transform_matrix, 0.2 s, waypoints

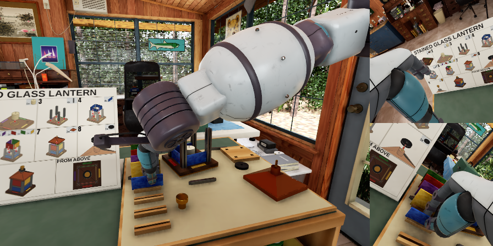R 732 -162 54, 21 -8 -97, 91 -36 22, 0, tips 21 49 153, 34 67 155, 9 68 154. L 740 171 347, 0 0 -100, -100 0 0, 119, tips 22 14 152, 30 -130 154, 6 -130 154. Base. Camera 319 20 311, 79 -55 -26, -57 -82 0
right matrix: 0.371 0.905 0.208 0.732 0.929 -0.362 -0.083 -0.162 0.000 0.224 -0.975 0.054; gripper: 0.000; thumb: 0.021 0.049 0.153; index: 0.034 0.067 0.155; middle: 0.009 0.068 0.154
left matrix: 0.000 -1.000 -0.001 0.740 -1.000 0.000 0.000 0.171 0.000 0.001 -1.000 0.347; gripper: 0.119; thumb: 0.022 0.014 0.152; index: 0.030 -0.130 0.154; middle: 0.006 -0.130 0.154
base: 0.000 0.000 0.000

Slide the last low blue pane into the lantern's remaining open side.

right matrix: 0.411 0.890 0.196 0.732 0.911 -0.400 -0.096 -0.162 -0.007 0.218 -0.976 0.082; thumb: 0.023 0.066 0.147; index: 0.032 0.058 0.151; middle: 0.008 0.062 0.151
left matrix: 0.000 -1.000 -0.001 0.740 -1.000 0.000 0.000 0.171 0.000 0.001 -1.000 0.348
